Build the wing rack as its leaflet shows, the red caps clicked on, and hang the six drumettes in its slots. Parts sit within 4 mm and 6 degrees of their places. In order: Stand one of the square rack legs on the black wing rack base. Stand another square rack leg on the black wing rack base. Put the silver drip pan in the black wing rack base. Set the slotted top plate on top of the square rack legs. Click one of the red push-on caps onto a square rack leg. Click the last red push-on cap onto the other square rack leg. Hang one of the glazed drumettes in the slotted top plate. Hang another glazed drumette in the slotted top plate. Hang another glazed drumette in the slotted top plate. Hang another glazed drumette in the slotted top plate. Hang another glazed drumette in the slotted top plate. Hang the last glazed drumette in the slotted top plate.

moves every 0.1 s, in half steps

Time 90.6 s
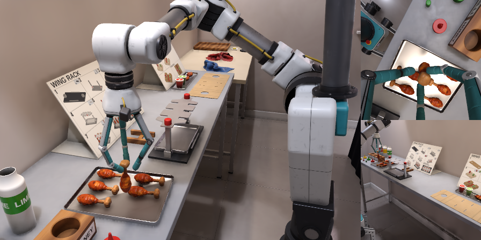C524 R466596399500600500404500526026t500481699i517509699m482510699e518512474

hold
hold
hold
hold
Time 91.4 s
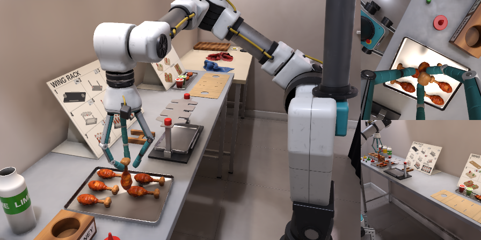C524 R466596403500600500404500528024t500482698i517508699m483509699e519512476

R507494622500510500500t500502500e541498592
R510494642500510500500e552500605
R511494650500510500500e561506610
R509494653502510499500
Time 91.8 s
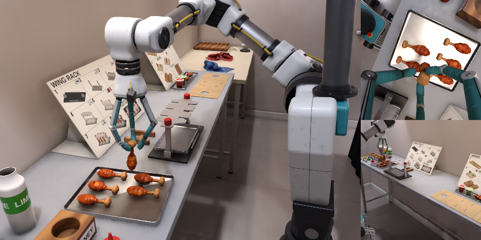C524 R467595426499600499406500533023t500484698i516508699m483508699e527512492

R512494654502512499500
R513494652502510499500
R517494650502510499500e571518590
R523496650e575518584
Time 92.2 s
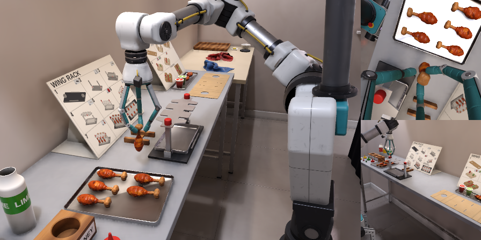C524 R469595450500600500408500538023t500484698i516508699m483508699e538515508

R531494648502506499500e583520584
R538496645e586524581
R543498646e589528577
R545498645e590534573
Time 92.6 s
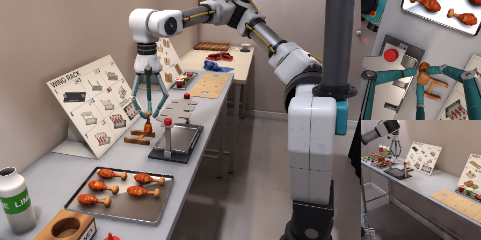C524 R475594474500600500408500540022t500484698i516508699m483508699e551518521

R547498645e589532565
R545498641
R546498636
R543498621
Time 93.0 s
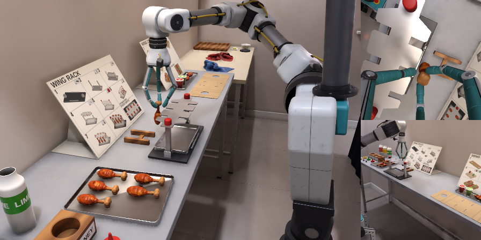C524 R482594497500600500408500540022t500484698i516508699m483508699e566523531

R538498601
R532498576
R522498554e532514514
R515498531e517506507
